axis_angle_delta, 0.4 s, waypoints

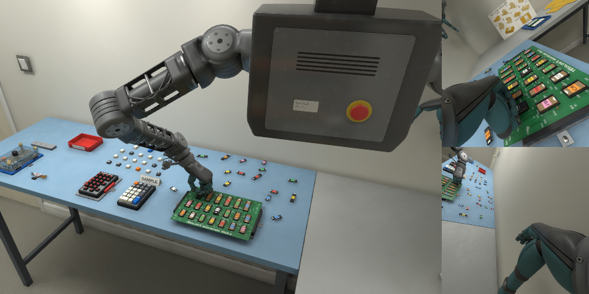R 353 -381 307, 1 0 -100, 64 77 0, 96, tips 15 -12 123, 21 106 124, 4 106 125, -13 107 122. L 180 357 20, 0 0 -100, 7 100 0, 0, tips 18 -40 102, 20 -52 103, 7 -44 70, -10 -41 61. Base. Camera -721 81 803, 83 19 -52, 23 -97 1

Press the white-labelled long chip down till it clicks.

right position: 0.0 -0.1 0.1
left position: -0.1 0.3 1.2; rotation: 0.05 0.02 1.00 0.5; gripper: 0.0; thumb: 0.0 0.7 0.5; index: -0.1 -0.8 0.4; middle: -0.1 0.1 0.1; ring: 0.0 0.0 0.3
base: 0.0 0.0 0.0
